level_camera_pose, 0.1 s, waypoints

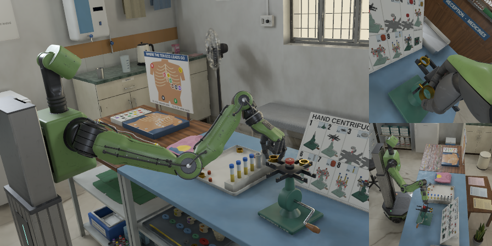R 254 580 1202, -1 100 0, 84 1 -55, 16, tips 15 26 124, 15 68 125, 7 45 63, -11 43 56. Base. Camera 791, -3 33 94, 100 10 0
R564645550499600500584501445016t500500500i500500500m500500500r500500500 B500500500

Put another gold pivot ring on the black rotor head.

R563648551499600501582501442002t500501500i500499500
